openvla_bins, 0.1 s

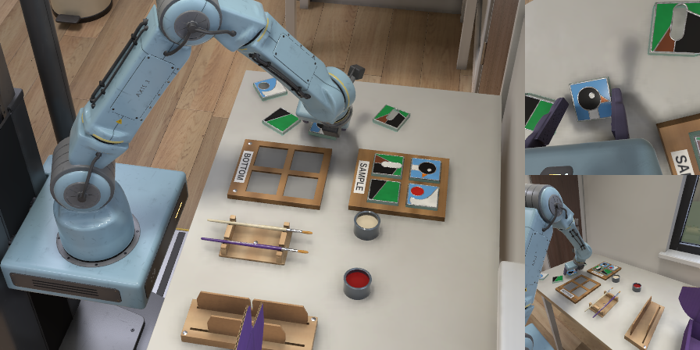R 159 -102 1783, 21 23 95, 94 21 -26, 68. Camera 1193, -3 -72 -70

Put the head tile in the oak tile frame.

128 128 128 128 128 128 181
